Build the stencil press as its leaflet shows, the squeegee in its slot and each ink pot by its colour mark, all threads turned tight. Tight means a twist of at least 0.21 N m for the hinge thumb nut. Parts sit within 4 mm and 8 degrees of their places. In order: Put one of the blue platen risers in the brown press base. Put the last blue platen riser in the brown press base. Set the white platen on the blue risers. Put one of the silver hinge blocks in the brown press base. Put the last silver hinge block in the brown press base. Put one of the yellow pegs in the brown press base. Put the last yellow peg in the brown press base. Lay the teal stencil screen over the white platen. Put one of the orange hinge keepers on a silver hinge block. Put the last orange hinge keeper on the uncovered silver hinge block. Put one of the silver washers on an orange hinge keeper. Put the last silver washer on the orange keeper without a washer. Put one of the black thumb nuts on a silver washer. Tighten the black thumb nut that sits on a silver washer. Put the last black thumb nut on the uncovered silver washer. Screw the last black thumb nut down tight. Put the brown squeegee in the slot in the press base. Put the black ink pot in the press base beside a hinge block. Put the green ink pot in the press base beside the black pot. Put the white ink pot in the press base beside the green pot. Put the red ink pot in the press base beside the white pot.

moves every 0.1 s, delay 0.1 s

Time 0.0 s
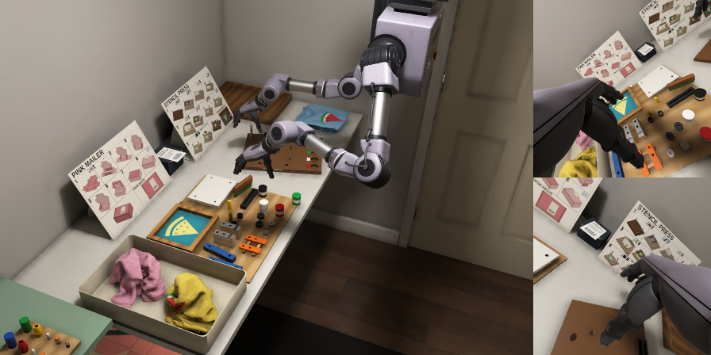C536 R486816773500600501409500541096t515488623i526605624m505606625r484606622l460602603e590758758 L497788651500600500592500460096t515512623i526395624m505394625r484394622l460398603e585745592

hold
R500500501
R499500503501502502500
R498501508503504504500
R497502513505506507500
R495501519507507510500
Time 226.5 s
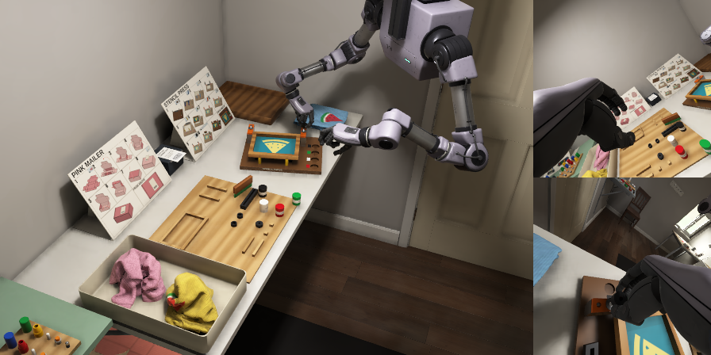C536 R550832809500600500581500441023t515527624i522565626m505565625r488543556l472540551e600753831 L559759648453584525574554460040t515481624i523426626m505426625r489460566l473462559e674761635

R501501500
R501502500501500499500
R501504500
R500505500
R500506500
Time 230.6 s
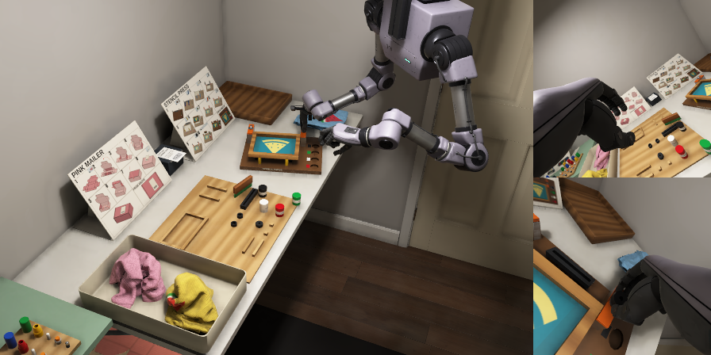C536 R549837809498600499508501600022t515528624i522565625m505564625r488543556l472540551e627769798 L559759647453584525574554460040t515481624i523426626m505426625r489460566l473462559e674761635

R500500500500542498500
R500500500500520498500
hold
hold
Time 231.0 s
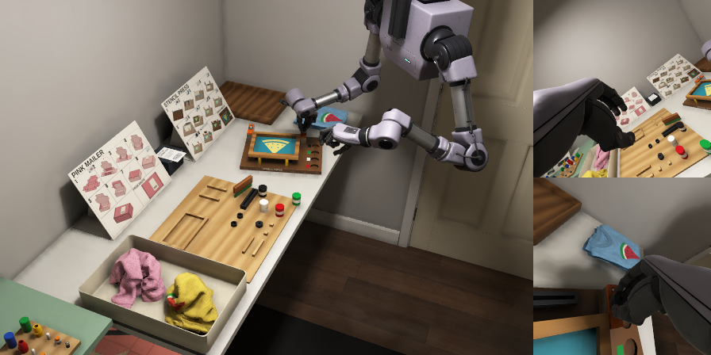C536 R549837809499600500562500578022t515528624i522565625m505565625r488543556l472540551e613770798 L559759648453584525574554460040t515481624i523426626m505426625r489460566l473462559e674761635

Rt502511497i500493498m500496498
Rt501504499i500497499m500498499
Rt500499500i500501500m500501500
hold
Ri500501500m500501500
Rt500499500i500501500m500501500
Rt500498500i500502500m500503500
Rt500495500i501505500m500506500r500499502l500499502
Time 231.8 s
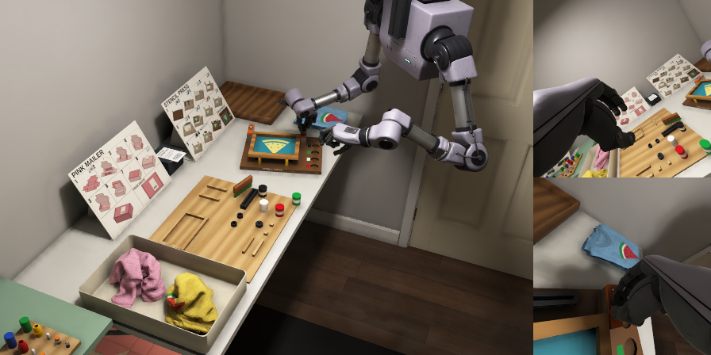C536 R550837809499600501562500578026t515525624i522567625m505566625r488543556l472540551e612770798 L559759647453584525574554460040t515481624i523426626m505426625r489460566l473462559e674761635

Rr500499505l500499504
Rr500499506l501498505
R500500500500498500500t500499500r500499506l500499505
R500500500500480500500r500499505l500499504
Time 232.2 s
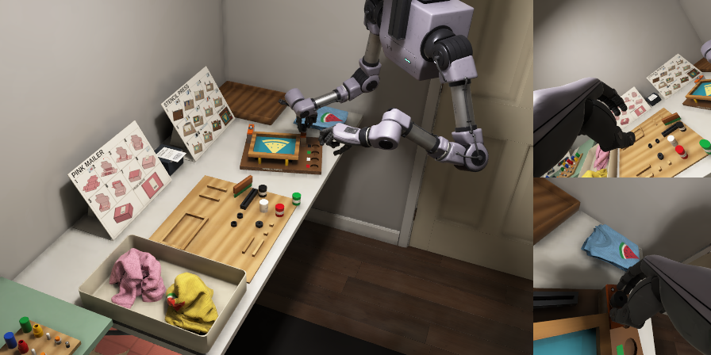C536 R550837809499600501562500578036t515521624i523572625m505572625r488541561l473538556e612770798 L559759647453584525574554460040t515481624i523426626m505426625r489460566l473462559e674761635

R500500500499457499500r500499504
R502501499500443499500
R501500500500437500500l500500501
R501500499500438501500
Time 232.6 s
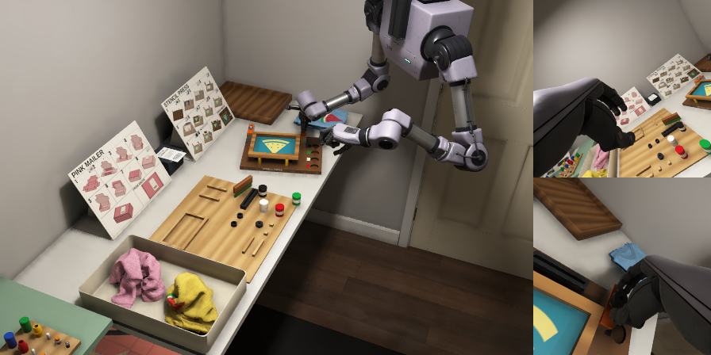C536 R550837809501600500506500600036t515521624i523572625m505572625r489540566l473538559e623770797 L559759647453584525574554460040t515481624i523426626m505426625r489460566l473462559e674761635

R500499500500437501500
R501499500500437501500
R501499500500438501500
R501500500499437501500
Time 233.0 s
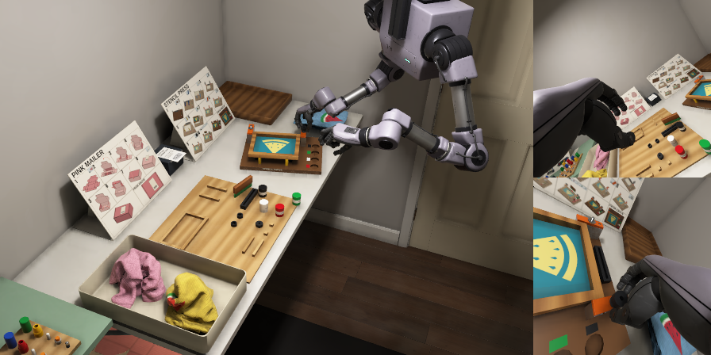C536 R550837809501600501427500568036t515521624i523572625m505572625r489540566l473538559e641762808 L559759647453584526574554460040t515481624i523426626m505426625r489460566l473462559e674760635

R501499500499437501500
R501498501499444501500
R500499500498452501500
R499499500498458500500
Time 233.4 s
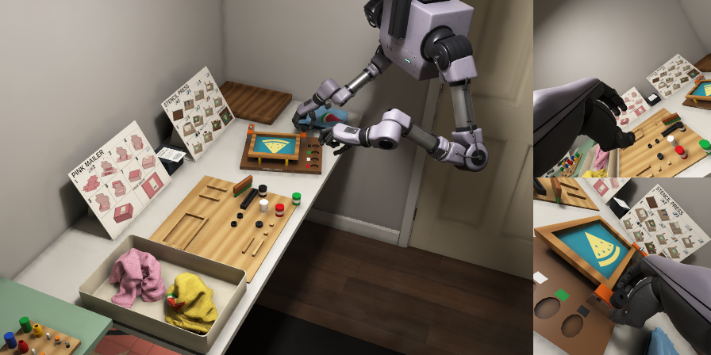C536 R550837809501600501400501500036t515521624i523572625m505572625r489540566l473538559e643750828 L559759648453584526574554460040t515481624i523426626m505426625r489460566l473462559e674760635

R499499500499461500500
R500499501500461500500
R501500500500462500500
R500499500499461499500
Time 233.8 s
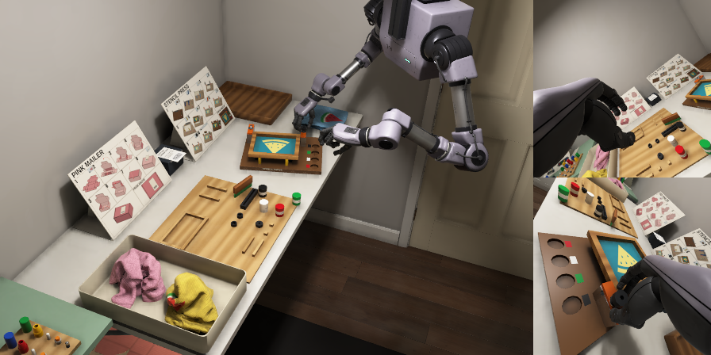C536 R550837809500600501419500441036t515521624i523572625m505572625r489540566l473538559e633742841 L559759647453584525574554460040t515481624i523426626m505426625r489460566l473462559e674761635

R500499500499459499500
R499498500499458499500
R500498499499454499500
R499498499499446499500
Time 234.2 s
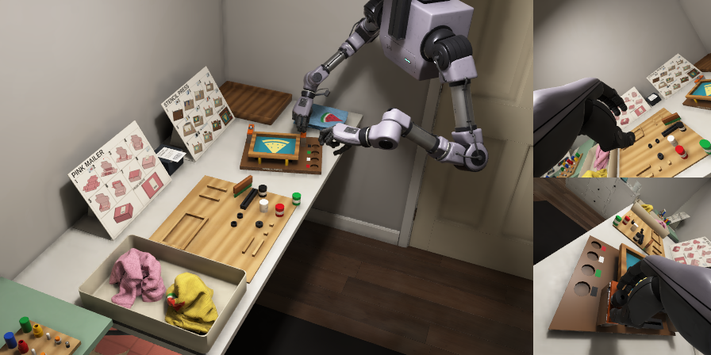C536 R550837809499600501464501407036t515521624i523572625m505572625r489540566l473538559e617736848 L559759648453584525574554460040t515481624i523426626m505426625r489460566l473462559e674761635

R499499500499440499500
R500499500500438499500
R500499500500437499500
R499499500501437499500
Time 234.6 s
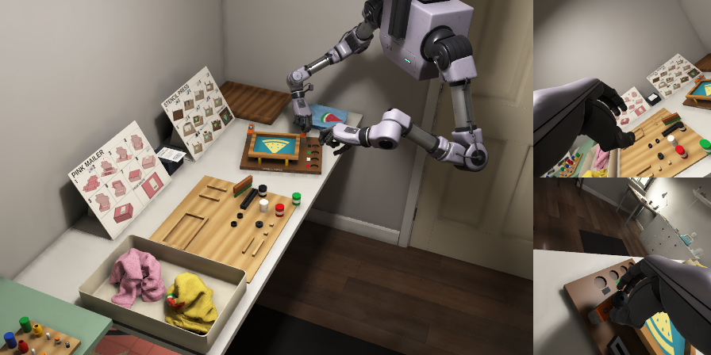C536 R550837809498600500546501411036t515521624i523572625m505572625r489540566l473538559e606745840 L559759648453584525574554460040t515481624i523426626m505426625r489460566l473462559e674761635

R499499499501449498500t500503500i500497500m500497500
R500499499501472498500t500506500i499493500m500494500
Rt500509500i500495500m500491500
R500500502501498499500t500504500i500495500m500496500
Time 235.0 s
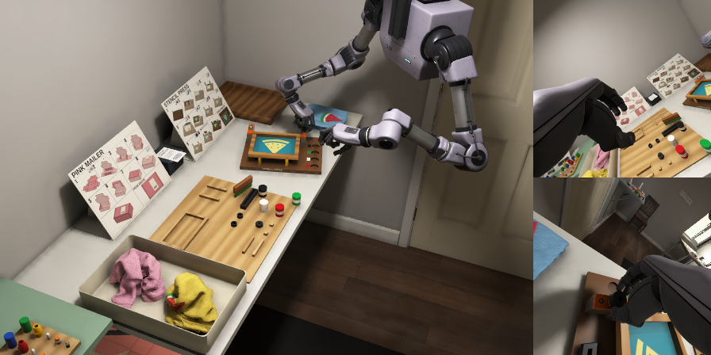C536 R550837809500600499587500451028t515525624i522567625m505568625r489540566l473538559e600757825 L559759647453584525574554460040t515481624i523426626m505426625r489460566l473462559e674761635

Rt500498500i500495500m500495500
Rt501503499i500498499m500498499
Rt501510498i500497499m500496499r500500497l500500498
Rt501515496i500496498m500495497
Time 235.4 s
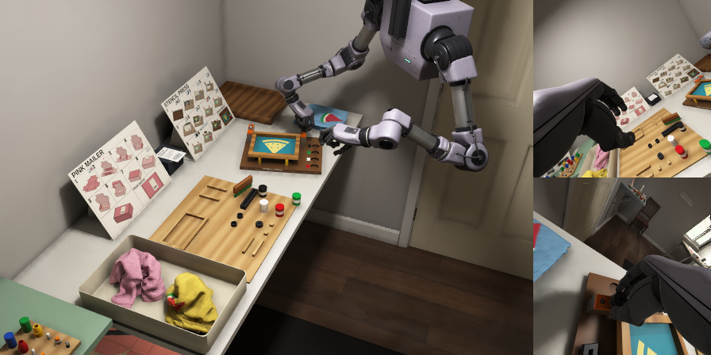C536 R550837809500600500587500451024t515526624i522564625m505565625r489540566l473538559e599757824 L559759647453584525574554460040t515481624i523426626m505426625r489460566l473462559e674761635

R500500500500511500500t501509498i500497499m500497498r500500497l500500497
R500500499500534500500t501509498i500495499m500495498r500500497
R501500500500554500500i500496499l500500498
R501500500500561500500t500511498i500495499m500494499r500500497l500500498
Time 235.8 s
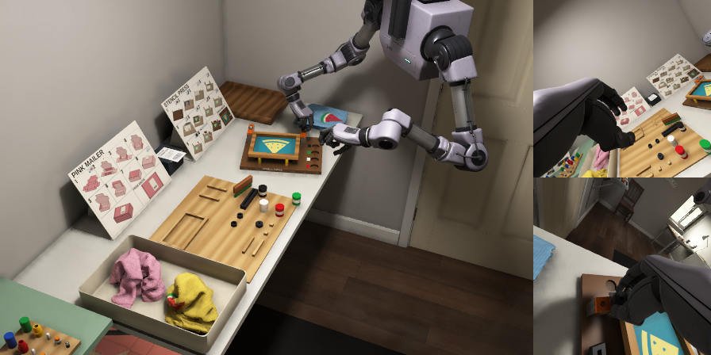C536 R550837809500600500576500435022t515527624i522565625m505565625r489540562l473538556e600754829 L559759647453584525574554460040t515481624i523426626m505426625r489460566l473462559e674760635

R500500499500563501500t501512497i500494499m500494498r500501497l500500498
R500500499499562501500t501513497m500493498l500500498
R500500500499559501500r500501497l500501498
R500501500499551501500r500501498l500501498
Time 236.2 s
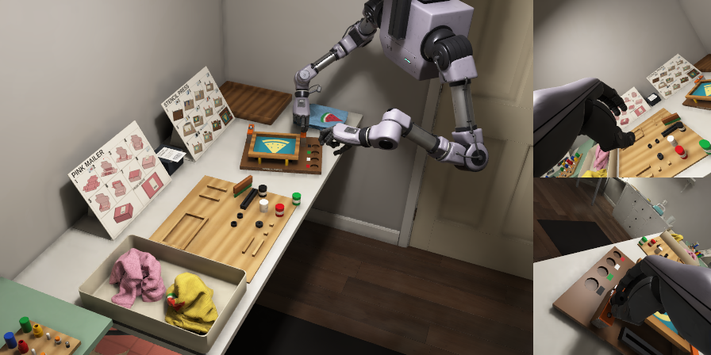C536 R550837809501600501487501401022t515528624i522564625m505565625r488541558l473538554e610740845 L559759648453584526574554460040t515481624i523426626m505426625r489460566l473462559e674760635

R500501501500545501500l500501498
R500501501500542501500
R500500500500539501500
R500500500500538501500i499493498m500492497r500501499l500501499
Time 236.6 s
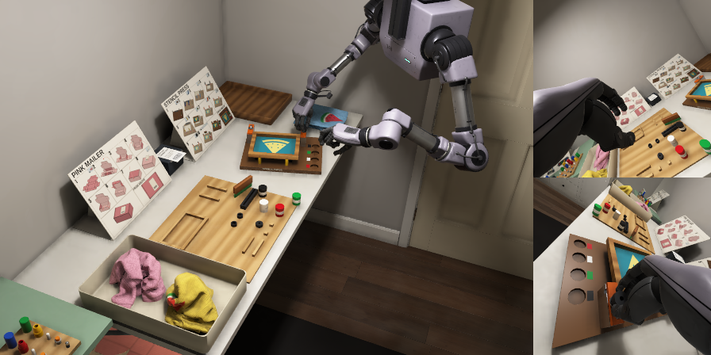C536 R550837809501600500431501428022t515528624i522565625m505565625r488542556l473539552e623737847 L559759647453584525574554460040t515481624i523426626m505426625r489460566l473462559e674760635

R500500500501538501500
R500501500501539501500
R500501500501540501500
R500501500501542501500
